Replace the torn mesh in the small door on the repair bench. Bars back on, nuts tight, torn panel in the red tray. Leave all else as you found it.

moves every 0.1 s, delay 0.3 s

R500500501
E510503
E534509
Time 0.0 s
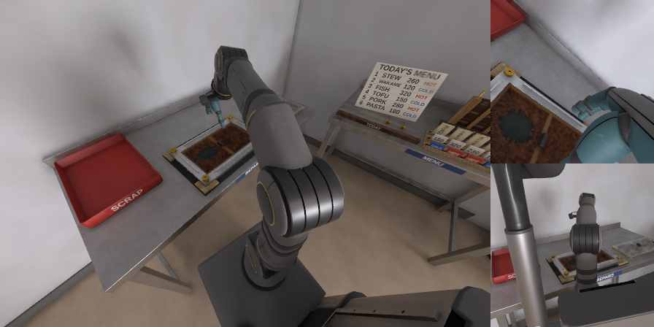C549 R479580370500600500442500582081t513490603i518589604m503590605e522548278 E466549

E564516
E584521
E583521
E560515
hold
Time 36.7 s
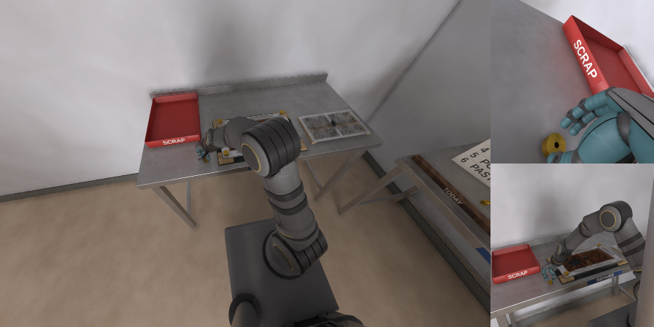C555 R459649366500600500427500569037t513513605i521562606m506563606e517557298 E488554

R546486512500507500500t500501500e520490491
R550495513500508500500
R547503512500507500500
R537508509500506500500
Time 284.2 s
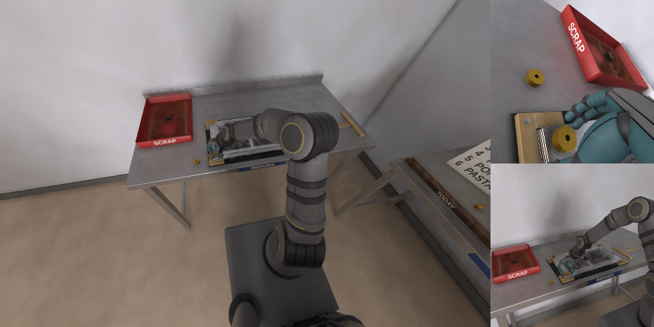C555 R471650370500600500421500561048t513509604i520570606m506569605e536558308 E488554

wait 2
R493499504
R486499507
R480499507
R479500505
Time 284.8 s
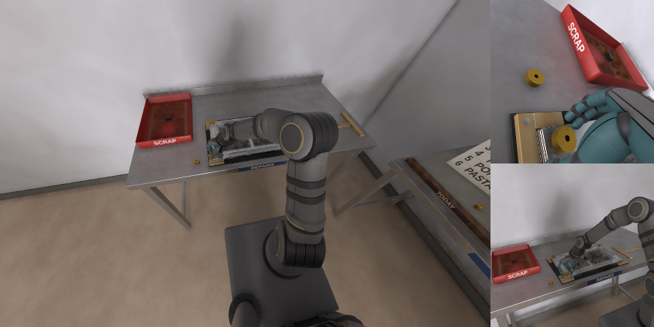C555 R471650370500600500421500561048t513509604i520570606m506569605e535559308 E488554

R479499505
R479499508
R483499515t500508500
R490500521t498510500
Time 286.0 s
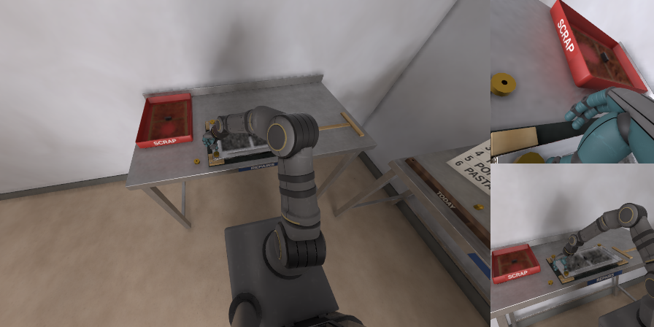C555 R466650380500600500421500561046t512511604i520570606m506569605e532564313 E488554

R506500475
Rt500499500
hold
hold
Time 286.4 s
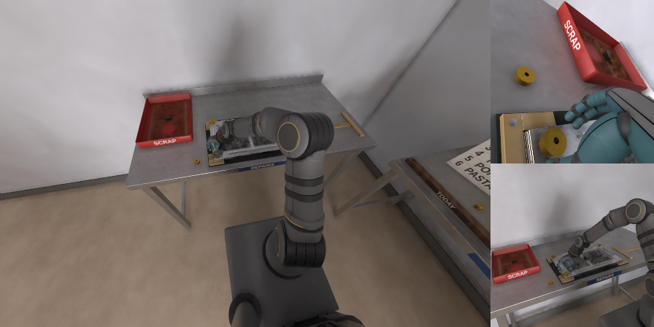C555 R471650371500600500421500561048t512509604i520570606m506569605e535559309 E488554

hold
R500501499500477499500t500505500i500495500m500495500
R501500500500458500500
R502499502500458501500t500505500m500495500
R503497503t500504500i500495500m500495500
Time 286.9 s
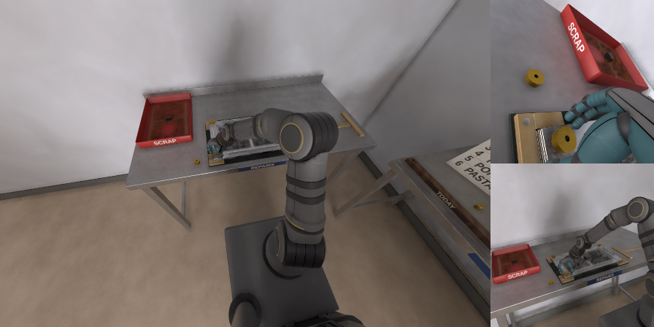C555 R471650370500600500421500561048t512509604i520570606m506569605e536559309 E488554

Rt500504500i500494500m500495500
Rt500504500i500494500m500495500
R501499500500499500500t500504500i500494500m500495500
Rt500504500i500494500m500495500
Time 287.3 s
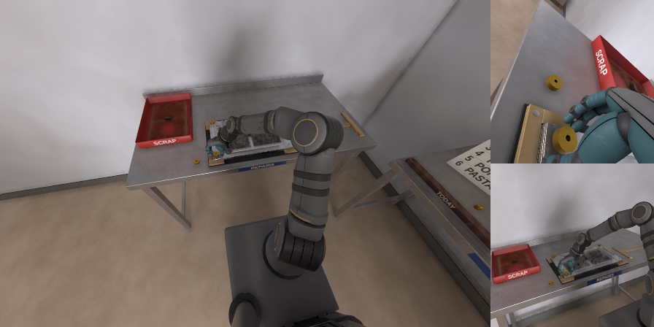C555 R471651370500600500403500526036t513514604i520564606m506563605e545567317 E488554

Rt500504500i500494500m500495500
Rt500504500i500498500m499500500
R501500500t500505500m500501500
R501500500500503500500t500505500
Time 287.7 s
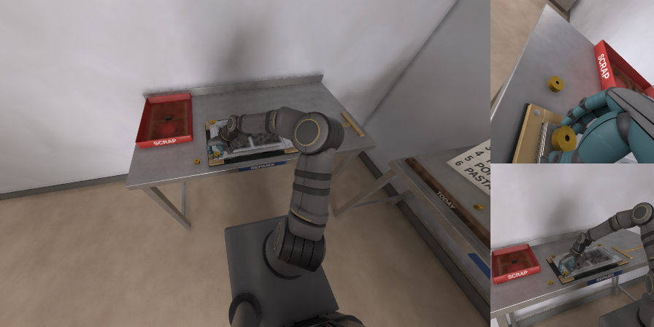C555 R471650370500600500403500524026t513519605i520557606m506558605e546567317 E488554

R500501500500519500500t500503499i499495499m500497499
R500501499500536499500t501508498i499491498m500494498
R500501499500546499500t502515496i498488497m499491497
R501500500500547500500t503517495i498489497m500491497
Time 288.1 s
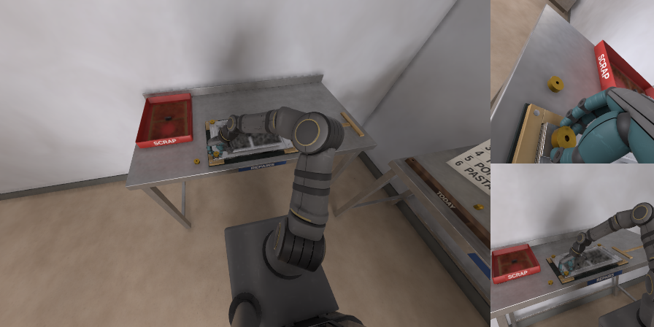C555 R471650370500600500403500526023t513522605i521557606m506558606e545566316 E488554

R501500500500544501500
R501500500500542501500t505516495e445487461
R501499500500540500500
R500499500500540500500i498489496e448500464
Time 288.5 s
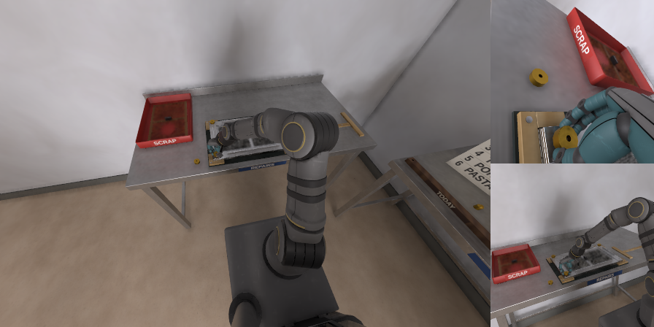C555 R471651370501600499426501567020t510523604i520555606m505556605e530557304 E488554

R500499500500545499500
R501499501501551499500
R501498501501557499500e444522470
R500498501502558499500t507516495i498489497m499492497
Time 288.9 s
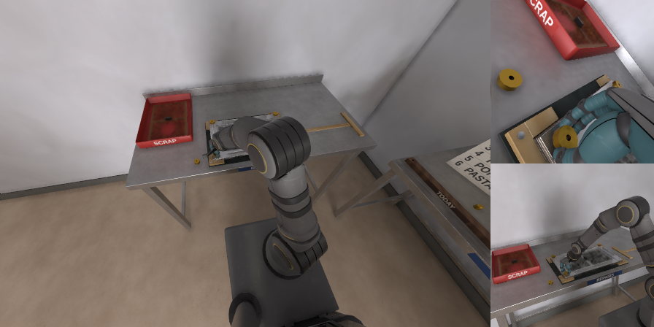C555 R471651370499600498462501593020t510524604i521555606m506556605e514556293 E488554

R500498500502545499500
hold
hold
hold
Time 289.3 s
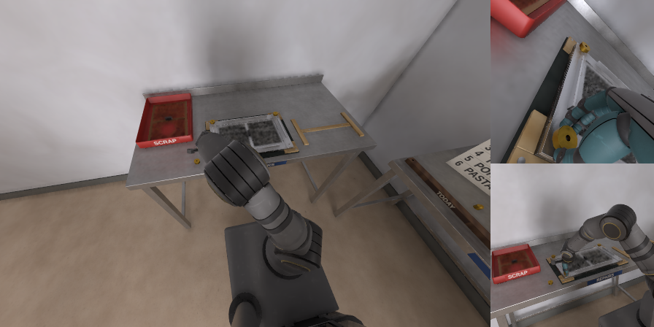C555 R471651370499600499522501598020t510523604i521554605m506556605e498563285 E488554

hold
R503499500499523499500
R503499500499542500500i498492497m499490496
R503499500499543499500
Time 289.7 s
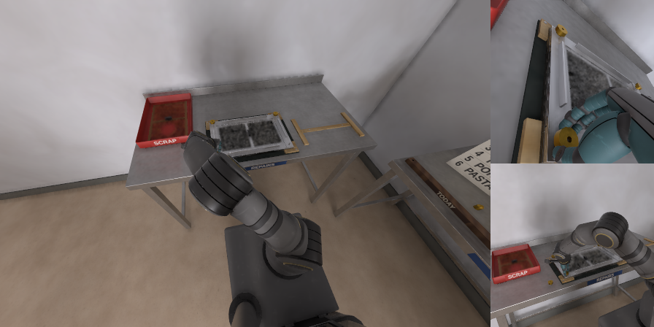C555 R470651370499600500536500593018t512524604i521553605m506557605e496565284 E488554

R503499499
R503499498
hold
Rt508515495m499489496
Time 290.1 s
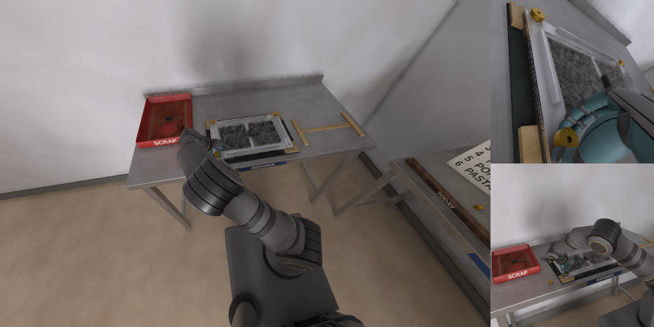C555 R471651370499600500566500575018t511524604i521552605m506558605e490572286 E488554

R503499499500501500500
hold
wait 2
R503498499t504508498i499496499m499494498
R503497499t499500500i500501500m500499500
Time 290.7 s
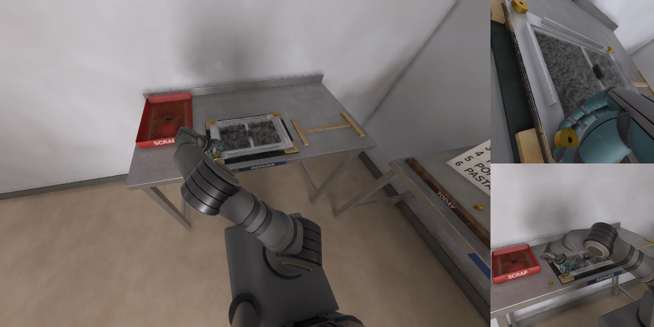C555 R470651370499600500570500571018t511524604i521552605m506558605e490572286 E488554

R503496499t500499500m500501500
R502494499t500499500i500502500m500502500
R499488498499499500500t500499500i500502500m500502500
R494483498500497500500t500498500i500502500m500503500
R484479496500492500500t501492500i500510500m500508500
R474480494500487500500t501490501i499512500m500508500
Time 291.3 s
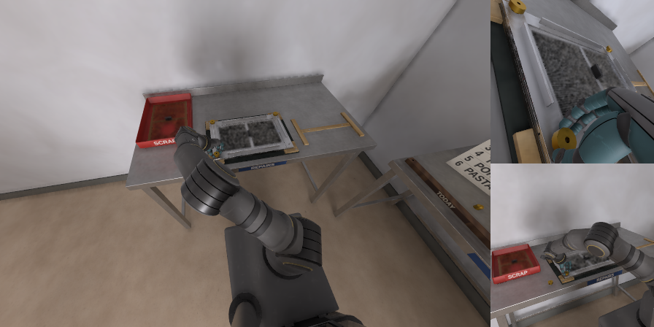C555 R471650370500600500571500571023t511522604i522555605m506559606e490571286 E488554

R462489491500481500500m500505500
R455500489500478500500t501495501
R454513489500478500500t501498500
R459521490500481500500i499500500
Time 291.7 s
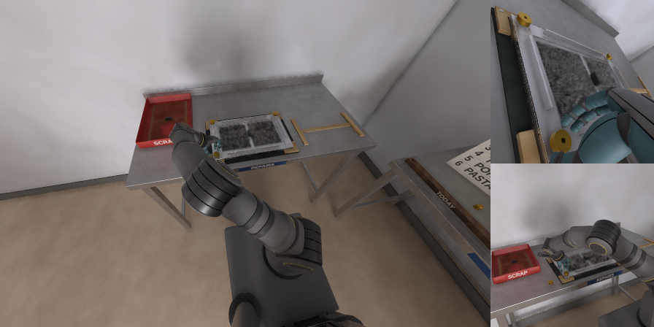C555 R465643369500600500564500577039t511514604i521565605m506567606e491569285 E488554

R469521493500485500500
R480517495500490501500
R490510497
hold
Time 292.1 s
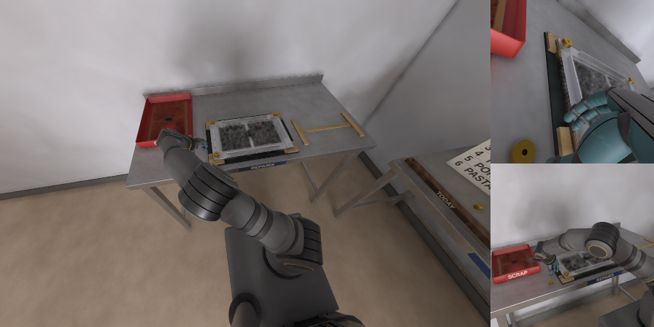C555 R451647365500600500544500590044t512511605i520568605m506567606e488573284 E488554

hold
R500500501500500500500
hold
R501499501
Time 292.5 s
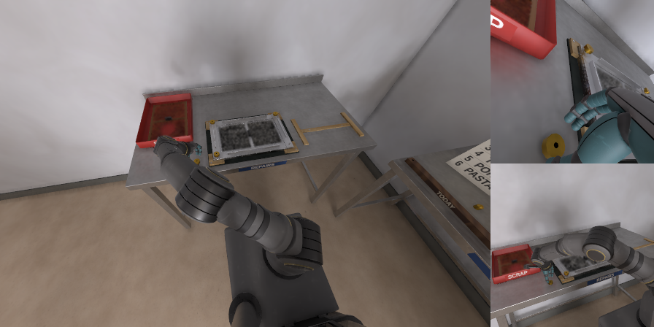C555 R447651364500600500538500592044t512511605i520567605m506567606e487574284 E488554

R502500500t500505500i500495500m500494500
R502502500
R503505500t500505500i500495500m500494500
R503509500t500505500i500495500m500494500
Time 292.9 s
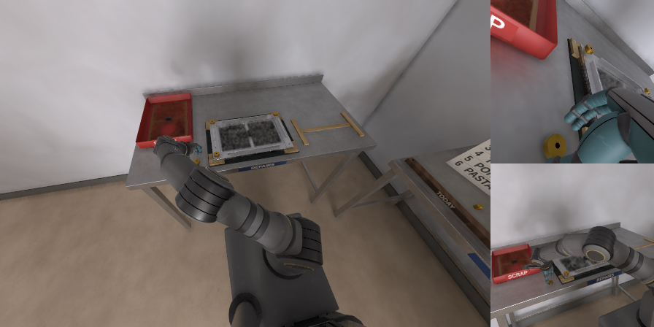C555 R447651364500600500538500593043t512511605i520567605m506567606e487574284 E488554

R503511500t500505500i500495500m500494500
R502512500t500505500i500495500m500494500
R502511500t500505500i500495500m500494500
R501509500t500505500i500495500
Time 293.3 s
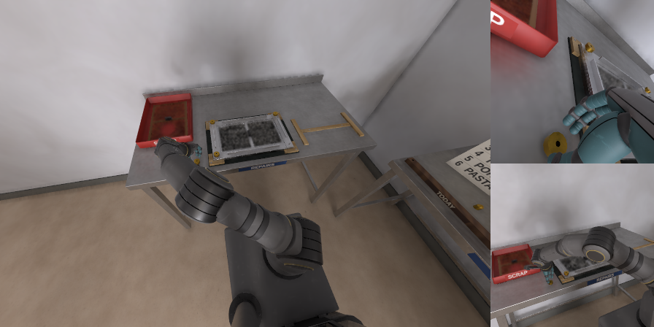C555 R447653364500600500538500592031t512517605i520561605m506560606e487575284 E488554

Rt500501500i500495500m500500499
Rt500503499i500499500m500498499
Rt501508498i500498499m499496498
R501501501t501513496i499496498m499493498
